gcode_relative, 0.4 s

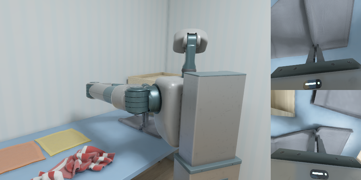R 557 -125 37, 0 0 -100, -89 -46 0, 8. L 471 47 37, 0 0 -100, -89 -45 0, 7. Base. Camera -688 493 563, 93 -30 -22, -30 -95 1

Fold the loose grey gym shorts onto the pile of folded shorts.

T1 G91 G1 X-0.1 Y-0.6 Z44.9
T2 G91 G1 X-0.4 Y0.4 Z45.3 A0.0 B0.0 C0.0 S4.4
